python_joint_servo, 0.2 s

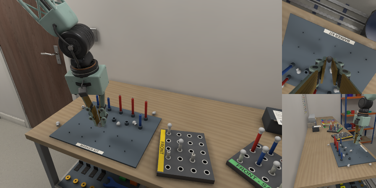R joints 12 26 120 15 31 92, 677 -88 94, 11 12 -99, -89 46 -4, 16. Torso joints 77. Base. Camera 639 -701 547, 30 82 -48, 94 -33 1
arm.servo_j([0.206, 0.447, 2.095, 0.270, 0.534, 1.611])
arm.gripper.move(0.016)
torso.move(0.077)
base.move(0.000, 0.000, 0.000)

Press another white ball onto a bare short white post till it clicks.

arm.servo_j([0.157, 0.488, 1.992, -0.040, 0.608, 1.880])
arm.gripper.move(0.000)
